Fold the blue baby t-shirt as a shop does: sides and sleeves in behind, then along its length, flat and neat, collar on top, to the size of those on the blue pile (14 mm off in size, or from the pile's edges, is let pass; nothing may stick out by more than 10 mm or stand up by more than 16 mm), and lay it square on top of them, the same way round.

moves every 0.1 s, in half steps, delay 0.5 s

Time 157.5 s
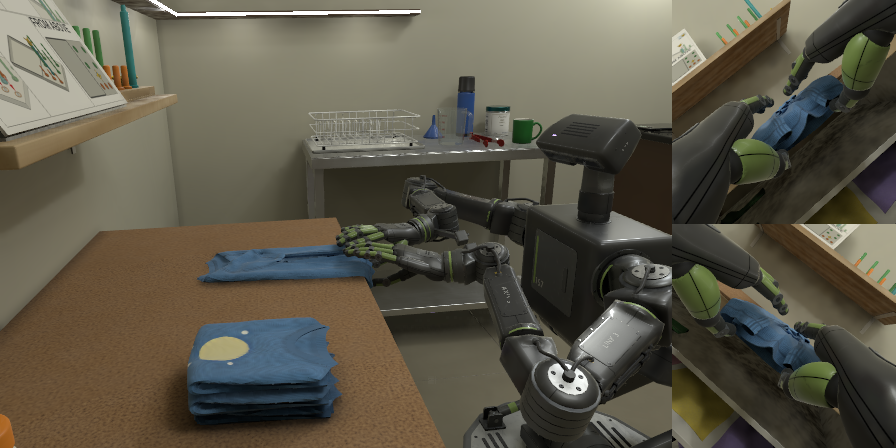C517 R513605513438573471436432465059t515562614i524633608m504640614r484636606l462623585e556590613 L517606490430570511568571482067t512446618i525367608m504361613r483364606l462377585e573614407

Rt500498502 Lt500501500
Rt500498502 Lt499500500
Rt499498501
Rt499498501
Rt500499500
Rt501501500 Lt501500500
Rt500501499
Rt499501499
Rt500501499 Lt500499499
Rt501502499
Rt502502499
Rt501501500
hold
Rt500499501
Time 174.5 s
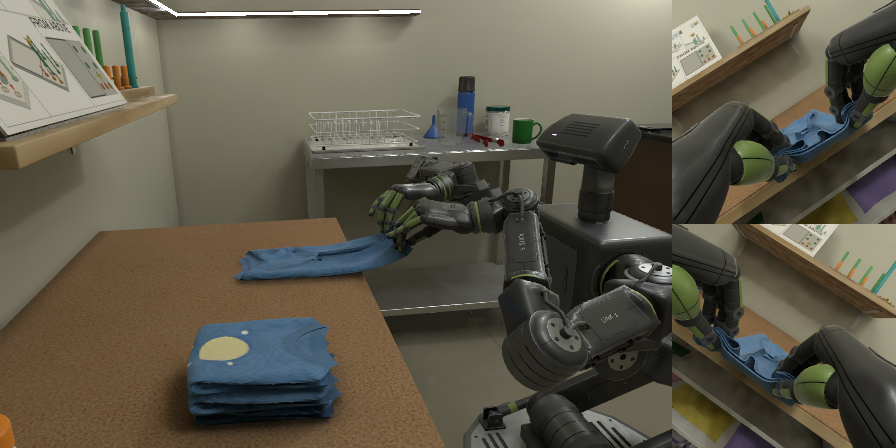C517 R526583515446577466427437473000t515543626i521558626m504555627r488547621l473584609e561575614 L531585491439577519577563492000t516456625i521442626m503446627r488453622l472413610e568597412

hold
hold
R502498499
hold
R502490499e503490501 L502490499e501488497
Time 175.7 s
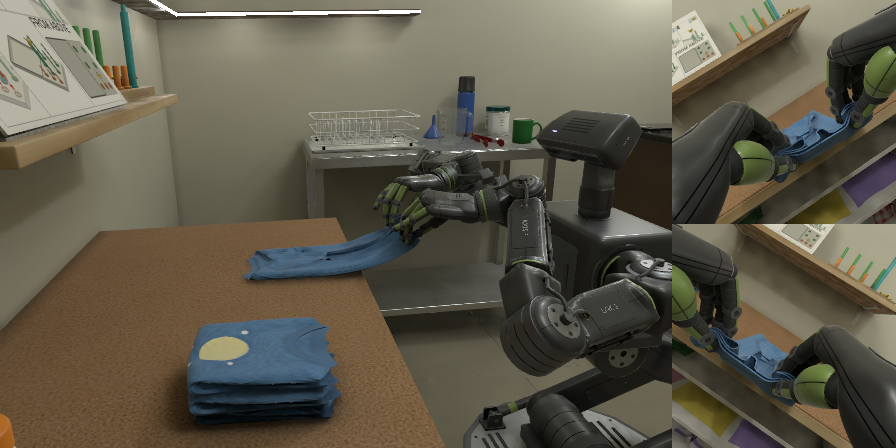C517 R528577516449579466425440474000t515543626i521558626m504555627r488547621l473584609e562569614 L533579491442579520579560493000t516456625i521442626m503446627r488453622l472412610e568590413

R502460499e500462500 L500458500e500460500
R502464499e500464500 L502464499e502464499
R502464499e500466500 L502466499e500466500
R502464499e500466500 L502466499e500468500
R500464500e500466500 L502464499e500466500
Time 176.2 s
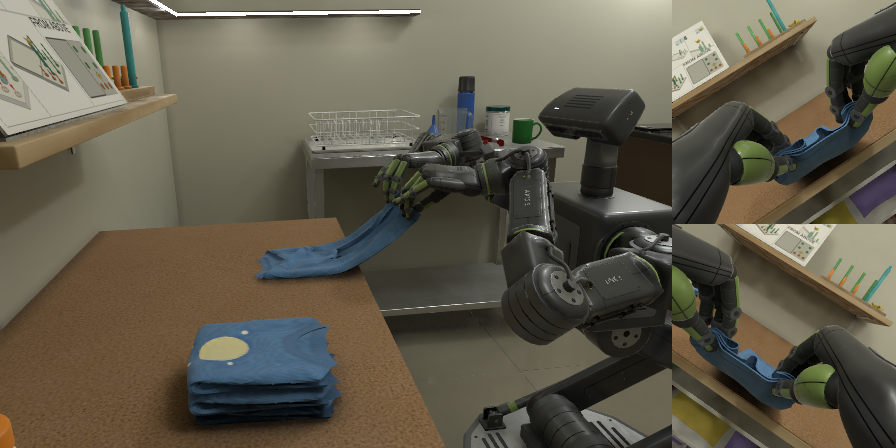C517 R528565516449579466425440474000t515543626i521558626m504555627r488547621l473584609e562557614 L533566491442579520579560493000t516456625i521441626m503446627r488453622l472412610e567578413

R500470500e499468503 L502470499e501468497
R502484499e499478503 L500484500e501480497
Re498492501
L502498499
hold
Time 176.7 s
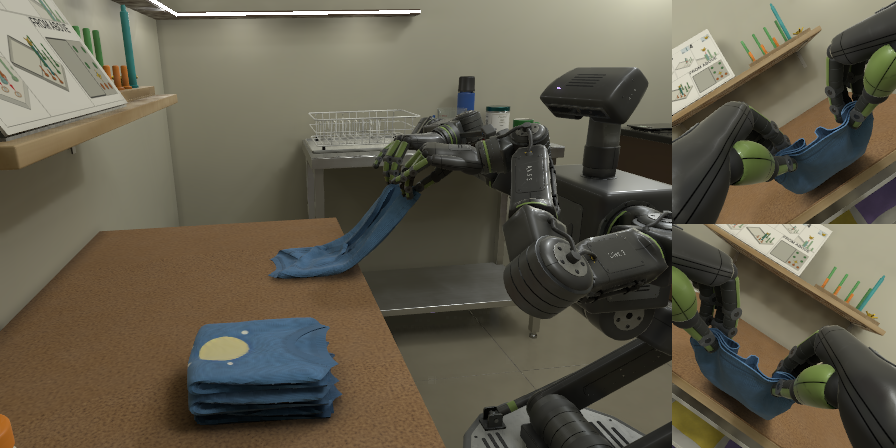C517 R528555516449579466425440474000t515543626i521558626m504555627r488547621l473584609e562548614 L533557491442579520579560493000t516456625i521441626m503446627r488452622l472412610e568568413

hold
hold
hold
hold
hold
R503494501500498496500 L504494500501500497500
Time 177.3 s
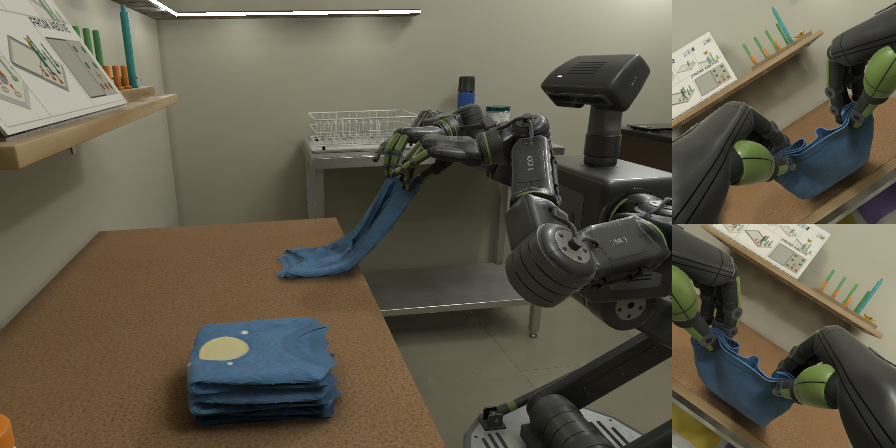C517 R528554516449579466425440474000t515543626i521558626m504555627r488547621l473584609e562545614 L533555491442579520579560493000t516456625i521441626m503446627r488452622l472412610e568566412

R505490502501498493500 L507492501503498492500
R508488503500500491500 L507488501502498490500
R510488502501500488500 L509488500502500490500e504474503
R509488500503500488500 L510486502501500488500e506466495
R509488500502500490500 L509486500501500488500e506470495
R507488501502500490500 L509488500502502490500e506478499
R505490502502500490500 L507490501502500490500e505480497
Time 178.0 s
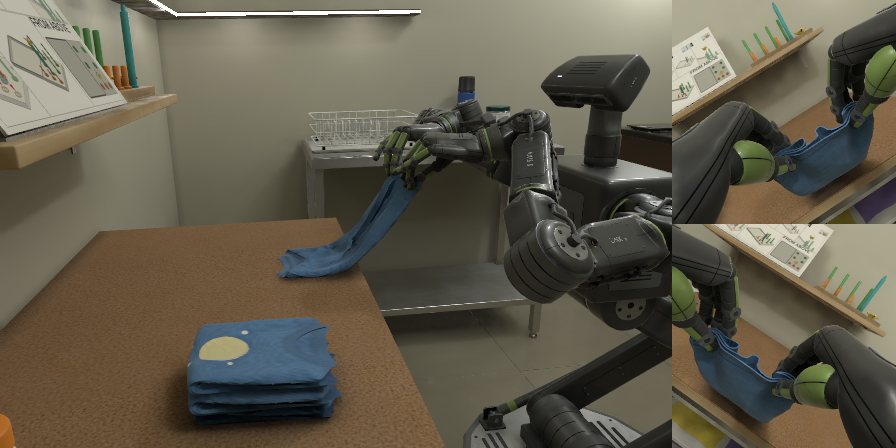C517 R529552516453581465422443473000t515543626i521558626m504555627r488547621l473584609e562544614 L534554492445581520582557495000t516456625i521441626m503446627r488452622l472411609e567564414

R497496499500500491500 L498498501502500490500e506484495
R488502499500500491500 L488502499500500491500
R483506497502500490500 L480506496502500490500e503502496
R481508498503500488500 L479508497503500488500e503502496
R479508499502500486500 L479508497503500488500e500504500
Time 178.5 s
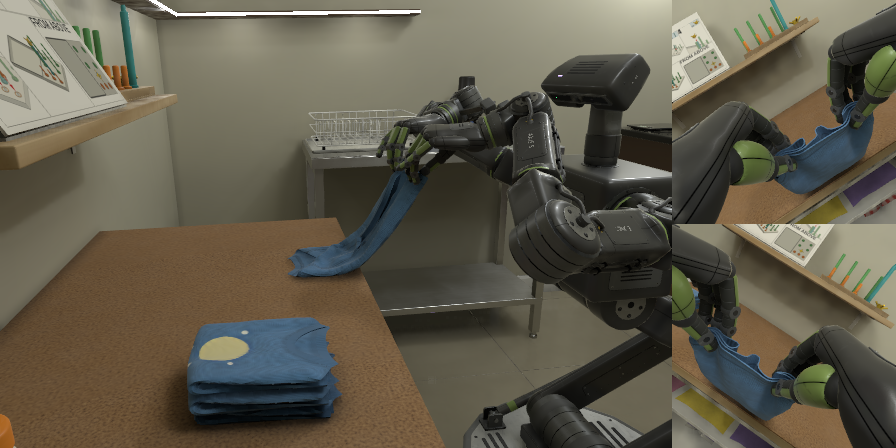C517 R531550517462586467417452472000t515543626i521558626m504555627r488547621l473584609e563541613 L536551492454586522588548495000t516456625i521441626m503446627r488452622l472411609e569557413

R481506498501500488500 L479506497501500488500e496508502
R483506497502500490500 L481506498501500488500
R486504498500500491500 L486504498500500491500
R493502499 L493502499500500496500
hold
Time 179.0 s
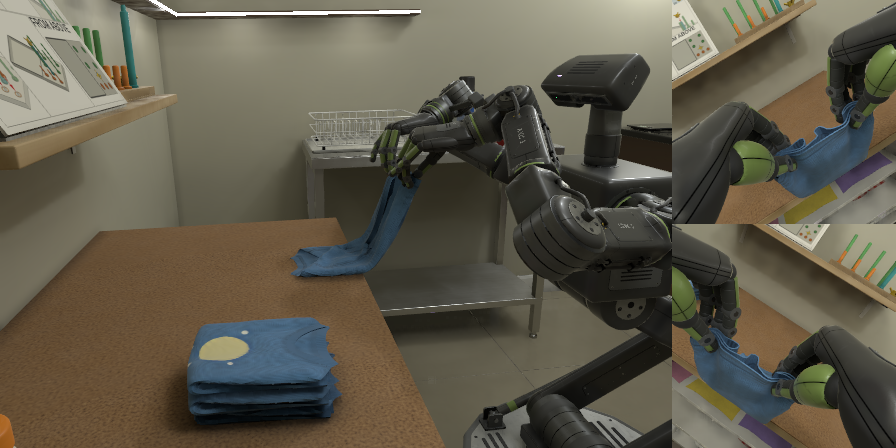C517 R527552516472590468412462471000t515543626i521558626m504555627r488547621l473584609e561542612 L532553491464590523592538496000t516456625i521441626m503446627r488452622l472411609e569556412

hold
hold
hold
hold
L502496499
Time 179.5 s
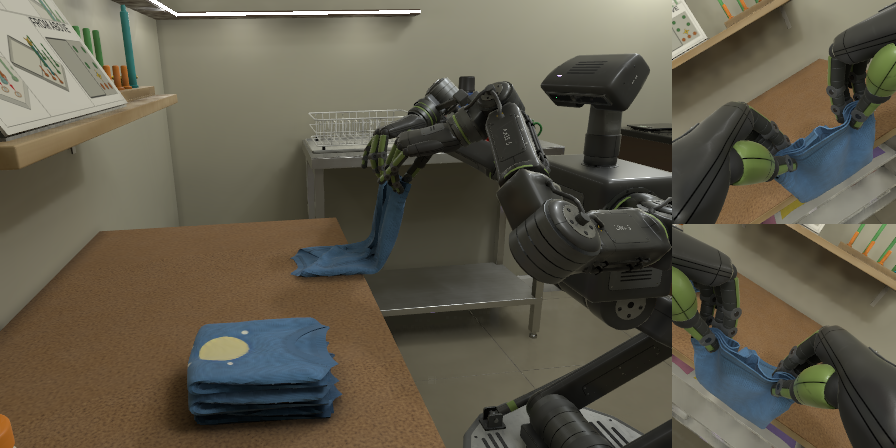C517 R524554516477592469410468471000t515543626i521558626m504555627r488547621l473584609e560543611 L528555491470592524595532496000t516456625i521441626m503446627r488452622l472411609e569558413

hold
R502496499502500499500
hold
R502498499500500500500
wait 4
R496502500500500496500 L497502499500500496500
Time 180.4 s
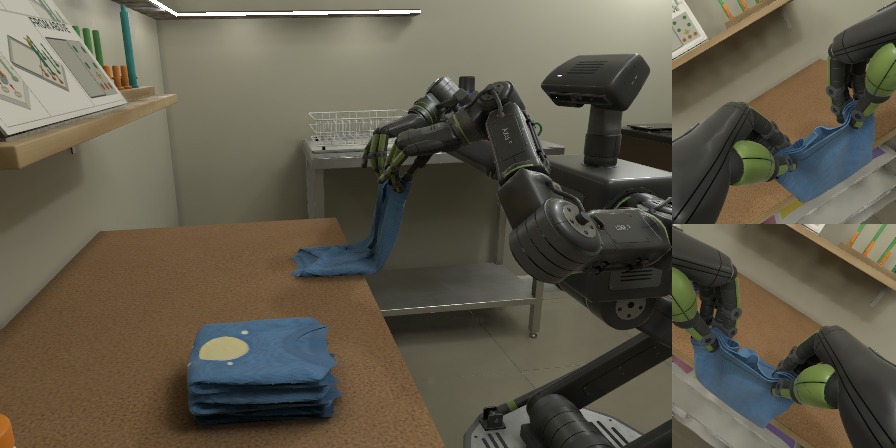C517 R524553516478592469410468471000t515543626i521558626m504555627r488547621l473584609e560543610 L528555491470592524595532496000t516456625i521441626m503446627r488452622l472411609e569557413

R491506500501500493500 L490504498501500493500
R488508499502500490500 L486508498502500490500
R488508497502500490500 L486508498502500490500
R488508497502500490500 L486508498500500491500
R486508498502500490500 L486510498500500491500
R484510499501500488500 L483510497502500490500
R483510497501500488500 L481510498501500488500
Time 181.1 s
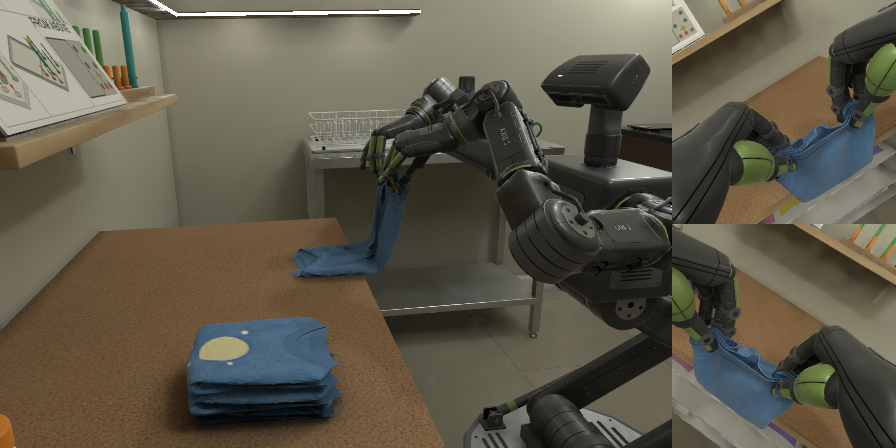C517 R522555516481593469409472471000t515543626i521558626m504555627r488547621l473584609e559543610 L527555491473593524596528496000t516456625i521441626m503446627r488452622l472411609e568558413

R481510498501500488500 L481510498501500488500
R481510498501500488500 L481510498501500488500
R481510498501500488500 L480510496503500488500
R481510498501500488500 L479510497503500488500
R479510497501502488500 L477510498501500488500
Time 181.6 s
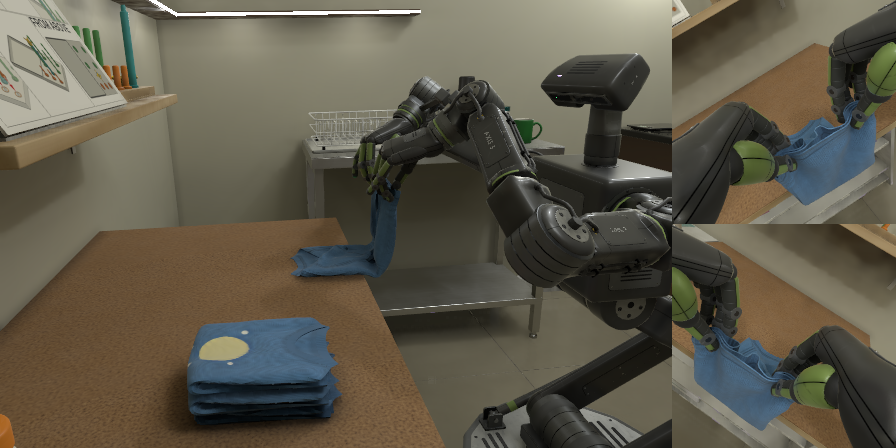C517 R518558515491595471406482470000t515543626i521558626m504555627r488547621l473584609e557544607 L522559490483595526598519497000t516456625i521441626m503446627r488452622l472411609e567560415

R479510497503502488500 L477510498501498488500
R479510497503502488500 L479512497501498488500
R476510496501500488500 L477512498501500488500
R476510496501500488500 L476510496503498488500
R477512498503502488500 L476510496503498488500
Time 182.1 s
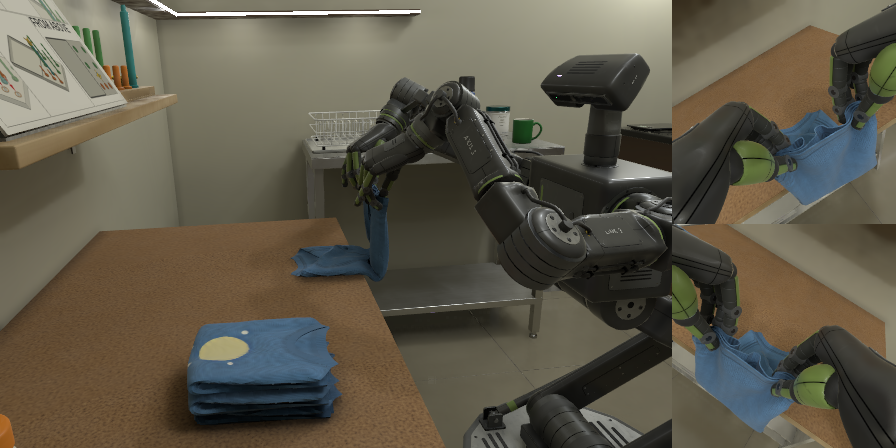C517 R513561515503596472405494470000t515543626i521558626m504555627r488547621l473584609e554546603 L517562490495596527600507497000t516456625i521441626m503446627r488452622l472411609e565561417

R477514498503502488500 L477512498501498488500
R476512496501502488500 L477514498501498488500
R479512497501502488500 L476514496501500488500
R479514497502502490500 L476516496499500489500
R479516497502502490500 L476516496500498491500
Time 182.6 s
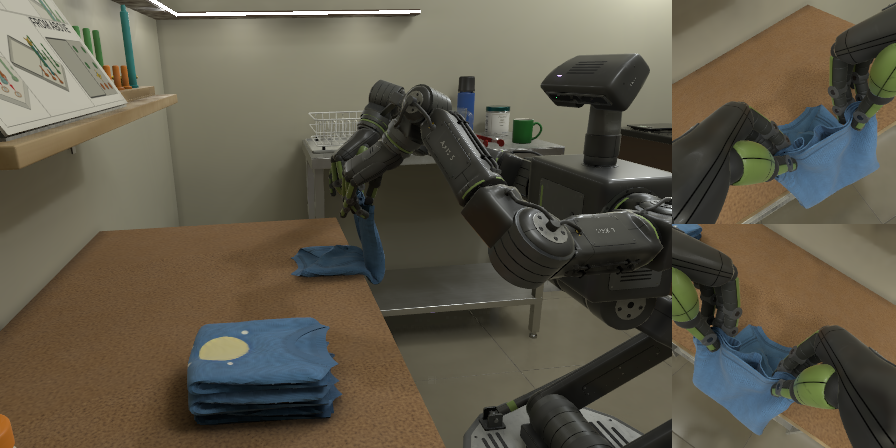C517 R506565514514595474404506471000t515543626i521557626m504555627r488547621l473584609e551547598 L510566489506595529600494498000t516456625i521441626m503446627r488452622l472411609e563562421

R479516497500500491500 L479516497502498490500
R479514497501500493500 L479516497502498490500
R479514497503502492500 L479516497500498491500
R479516497502502490500 L479516497500500491500
R479516497500500491500 L479516497500500491500
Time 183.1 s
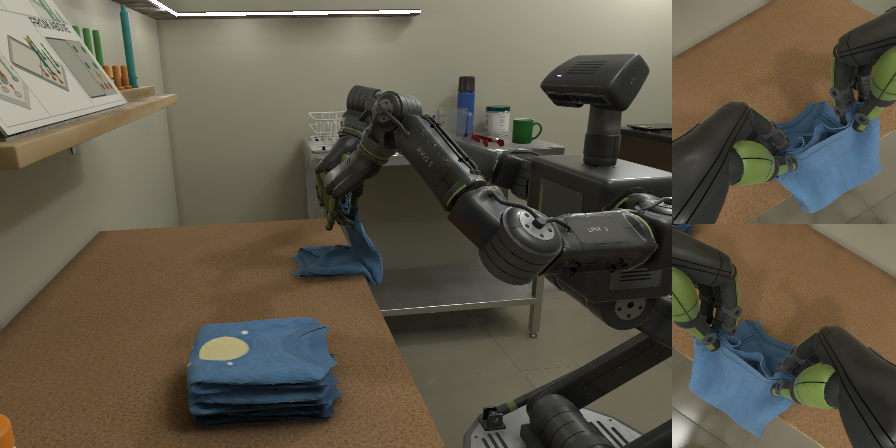C517 R499569513525594475405518473000t515543626i521557626m504555627r488547621l473584609e548549592 L503570488517594530599483499000t516456625i521441626m503446626r488452622l472411609e561563425

R481516498500500491500 L479516499500500491500
R483516497503500492500 L481516498500500491500
R483516497503500492500 L483516497501500493500
R483514497500500491500 L483516497501498493500
R483514497501500493500 L484516499500500491500
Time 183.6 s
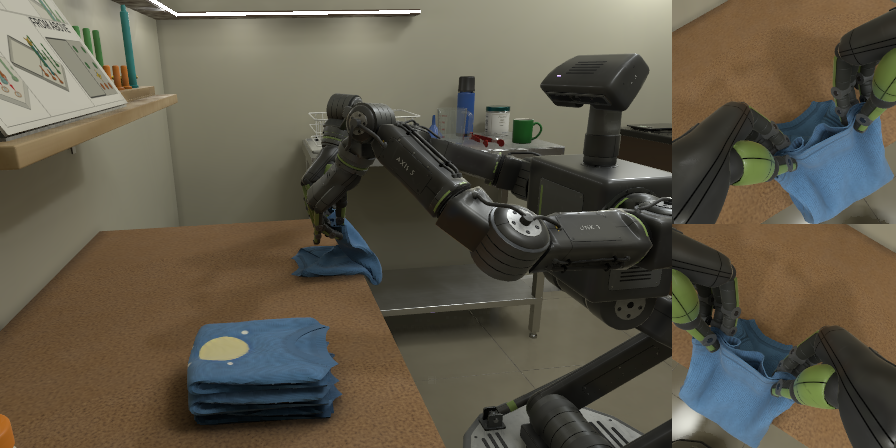C517 R493574512533591476407527474000t515543626i521557626m504555627r488547621l473584609e545551585 L497575487525592531596474499000t516456625i521441626m503446626r488452622l472411609e559563431

R486514498501500493500 L486514498500500491500
R486514498501500493500 L488514497501500493500
R486512498502500495500 L488514497502500495500
R489514496502500495500 L488514499502500495500
R492514497500500496500 L490512498500500496500
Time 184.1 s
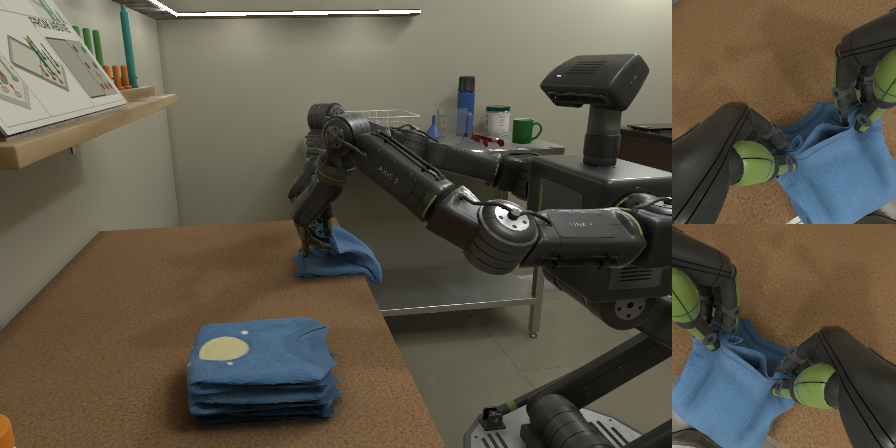C517 R488579512541588477410535474000t515543626i521557626m504555627r488547621l473584609e543552578 L491580487533589532594465500000t516456625i521441626m503446626r488452622l472411609e557562437

R493512499500500496500 L493512499500500496500
R493510499 L495512498
L497506499
hold
hold
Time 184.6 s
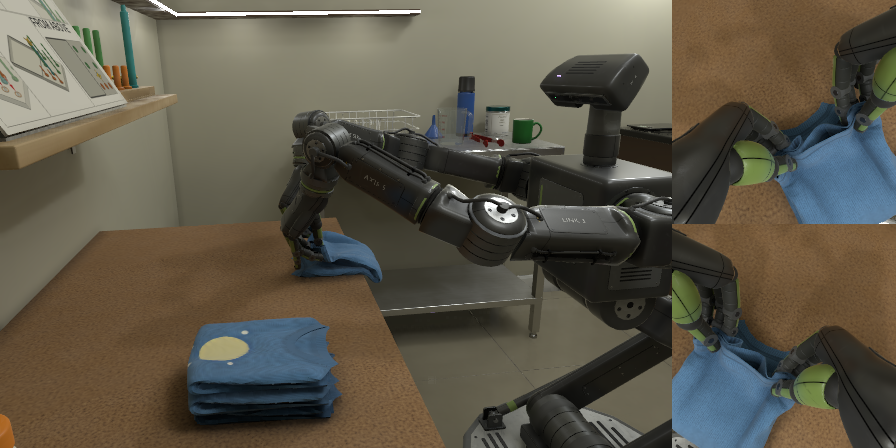C517 R484583511547586478413541474000t515543626i521557626m504555627r488547621l473584609e542554571 L487584486539586533591459499000t516456625i521441626m503446627r488452622l472411609e556562443

hold
R502496499t502520492i500489496m500493496r499502500 L502496499t501481493i500511496m502506497r500499500l500499500
R502492499499500503500t501505497i500499498m499503498r499512502l500498500 L502492499t500496498i500501499m501496499r499489502l500502500
R502490499500500504500t500486499i500513499m500514499r499523502l500497500 L502490499500500504500t499516500i500488499m501483499r498476502l500507500
R501490502500500504500t500475499i500518499m500518499r500525501l500496500 L502490499499500507500t499527499i500485499m500478500r499475501l501508500
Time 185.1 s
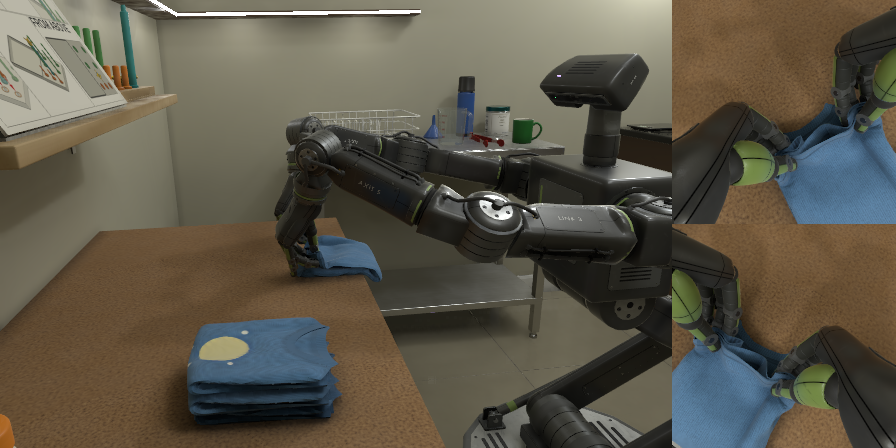C517 R483585511548585479413543474000t515543626i521557626m504555627r488547621l473584609e542554569 L486586486540585533591458499000t516456625i521441626m503446627r488452622l472411609e555562444

R501490502498500505500t500473499i500519500r500521500l500498500 L502492499498500505500t499527499i500482499m500482499r501482498l500504500
R501490502499500507500t500483499i500510500m500511499r500510499 L501492502499500507500i500490500r500492498l501502500
R500492500500500509500t500493500m500506500r501504498 L500490500500500509500r501495499
R499492498498500510500m500504500 L499492498500500509500t500502500m500499500
R499492498499500512500 L499492498499500512500
R498494501499500512500 L500492500499500512500
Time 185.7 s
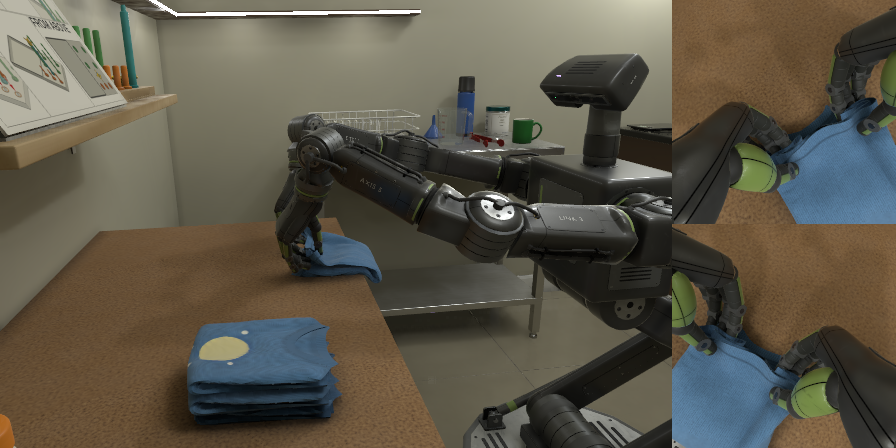C517 R482584511546586478412540474029t515527625i521571625m504570625r487571623l473581609e542554570 L486585486538587533592460499030t515473625i521429625m504428626r486429624l472419609e556562443

R497494499499500512500t500501500 L497492499499500512500
R497494499499500512500 L497494499499500512500
R497494499498500510500 L497496499499500512500e502502486
R497494499498500510500 L497494499499500512500
R497496499498500510500 L497492499498500510500
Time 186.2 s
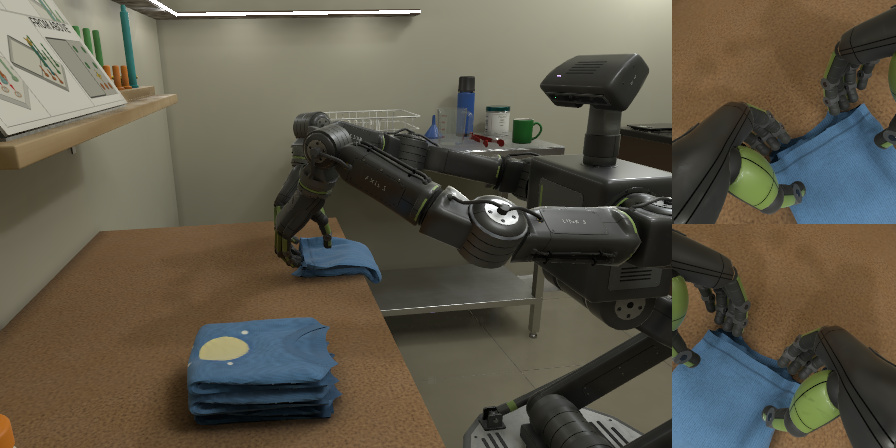C517 R481582511538590477409531474048t515515625i521578625m504578625r488578621l473581609e542554575 L485583486530590532595469499047t515484624i521422625m504422625r488422622l473420610e556563439

R498496501498500510500 L497496499500500509500
R496496500498500510500 L497496499500500509500
R496496500500500509500 L497496499500500509500
R497496499500500509500 L497496499499500507500
R497496499499500507500 L497496499499500507500
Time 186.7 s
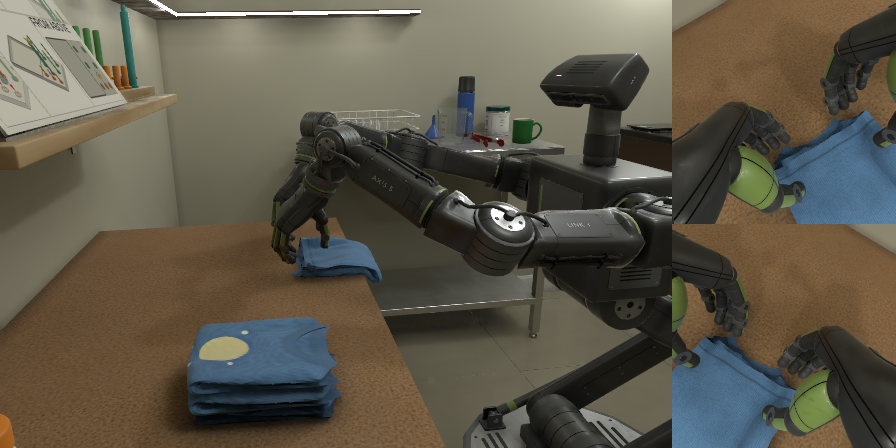C517 R479581511528593476406522473047t515516625i521578625m504578625r488578621l473581609e543554579 L483582486520593530598479500047t515484624i521422625m504422625r488422622l473420610e557564435

R497496499498500505500 L497496499499500507500
R498498501498500505500 L499498498499500507500
R500498500
hold
hold
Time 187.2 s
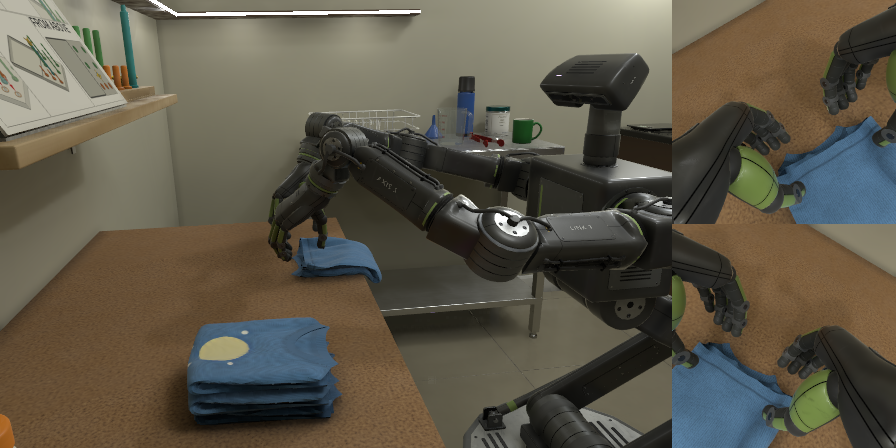C517 R478581510520595475405513473047t515516625i521578625m504578625r488578621l473581609e543554581 L481582485513595530599486500047t515484624i521422625m504422625r488422622l473420610e558565433

hold
R507486501500500504500t500505500i500495500m500495500r500496500l500496500 L507486501500500504500t500495500i500505500m500505500r500506500l500503500
R513474500500500509500 L513474500499500507500
R519466502499500512500t500505500i500495500m500495500r500495500l500496500e510482522 L520466500498500510500t500495500i500505500m500505500r500506500l500503500
R522468500499498512500t500501500i500499500m500499500r500495500l500495500 L522466500499502512500t500496500i500504500m500504500r500504500l500503500
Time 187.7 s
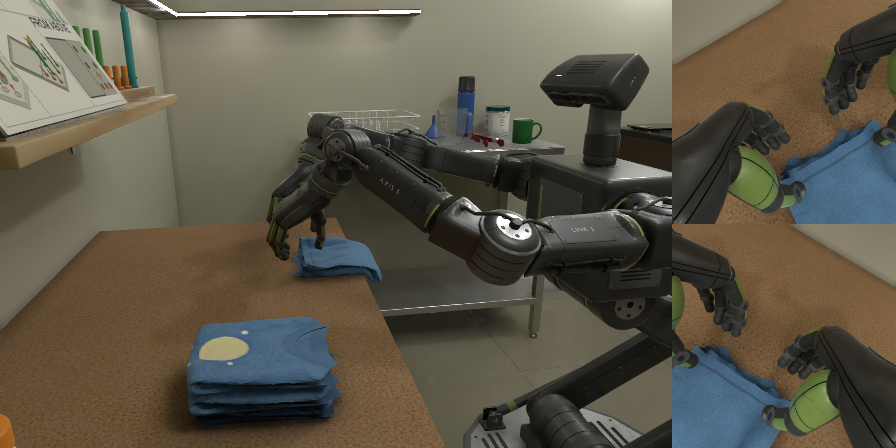C517 R477581510518595474404510473047t515516625i521578625m504578625r488578621l473581609e543554582 L481582485509595529600490500047t515484624i521422625m504422625r488422622l473420610e558566432

R523470502497498512500t500505499i500498500m500499500 L523470502500502513500t501500500i500501500m501500500l500505500
R525474501498498514500t500503500i500497500m500498500 L526474503498502514500t500495500i500503500m500501500
R530476503499498516500t500506499 L530478503499502516500t500498500i500501500m500501500e512496470
R535480503497498517500t500499500i499500500m501500500 L535478503499502516500t500495499i500503500m500502500e517500465
R539482503497498517500t500499500i500499500m500499500 L541480503497502517500t500501500i500501500m500499500
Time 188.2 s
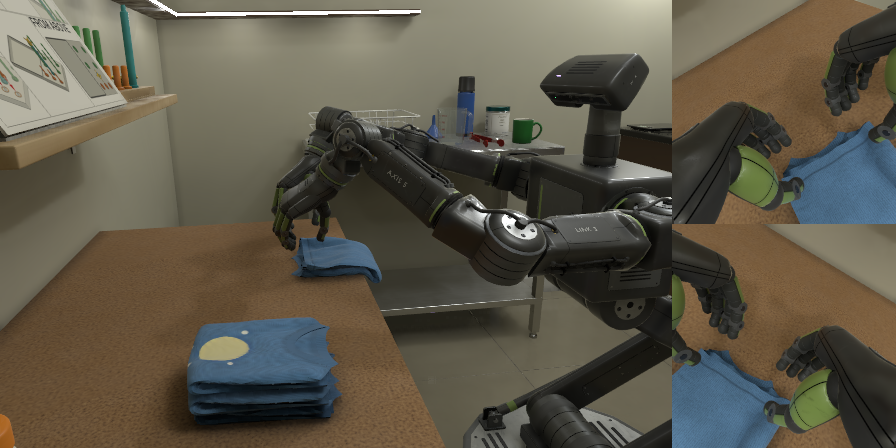C517 R480575511510596474404502473037t515521625i521573625m504572625r488572621l472575609e545551586 L484576485503596528600497499036t515479624i521428625m504428625r488429622l473423610e559565428

R544484504498496519500i501500500 L545482505496504520500t500501500i501500500m500501500
R546482505499496521500i501500500 L546482505496504520500i500499500
R549486505499496521500 L547484506496502520500m500501500
R551488505499496521500i499500500 L550488507497502521500
R552490506500498520500 L552490506497504521500
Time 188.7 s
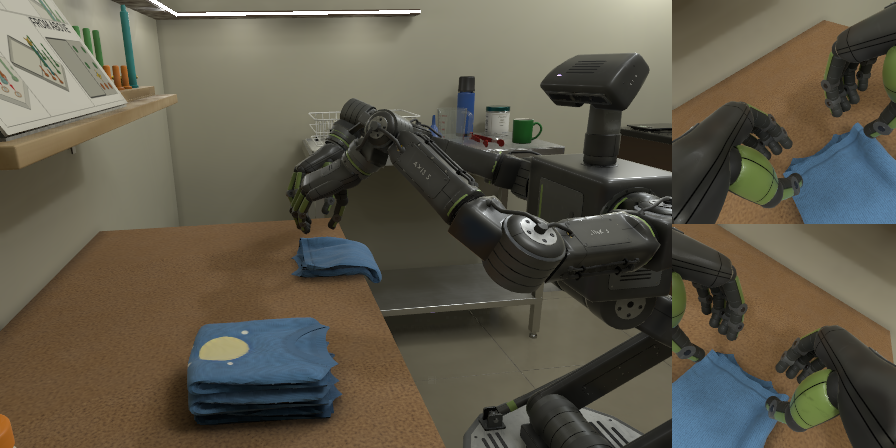C517 R488569511496596471405487471031t515524624i521570625m504571625r488570621l472573609e549550596 L492570486488596526599513497029t515475624i521431625m504429625r488430622l473427610e563565420

R551494505500498520500 L551494505494504520500
R548498504499498521500 L548496504494502520500
R546500505499498521500 L546498505496502520500
R545500505500498520500 L545500507496502520500
R545500505500498520500 L545502507495500518500e509500487
